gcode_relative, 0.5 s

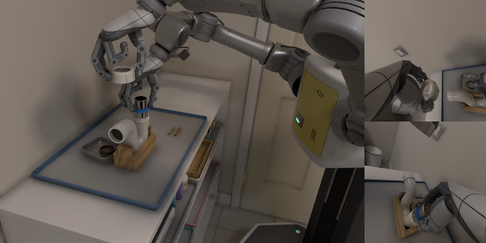R 658 5 167, 0 0 -100, 93 37 0, 43, tips 14 21 134, 25 79 135, 6 80 136, -11 45 64. L 688 165 320, 0 0 -100, -98 -18 0, 50, tips 13 -17 134, 27 -84 135, 7 -83 135, -11 -47 60. Camera 604 825 539, -8 -88 -46, -100 7 4

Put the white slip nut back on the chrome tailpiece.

T1 G91 G1 X-0.5 Y0.2 Z-15.3 A0.0 B0.0 C0.0 S39.5
T1 M100 (thumb) 1.0 -4.1 0.5
T1 M100 (middle) 0.0 1.5 0.9
T2 G91 G1 X0.0 Y0.1 Z0.0 A0.0 B0.0 C0.0 S34.9
